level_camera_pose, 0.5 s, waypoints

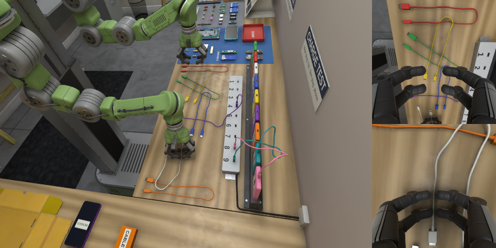R -124 754 432, 0 97 -24, -100 1 3, 6, tips 18 -12 132, 18 10 131, -18 11 130, -18 -10 130. L -48 597 822, 1 100 0, 98 -1 -19, 27, tips 19 21 131, 18 -22 131, -18 -21 131, -18 21 131. Base. Camera 756, -11 78 61, 99 14 0
R469688358500597476400501503006t500500500i500500500m500500500r500500500 L488649456501600500598499481027t500500500i500500500m500500500r500500500 B500500500

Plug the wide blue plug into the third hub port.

R469689358500597476400500503053t500478503i500526505m500535505r500464505 L487654440501600499598498480020t500499500i500501500m500501500r500499500
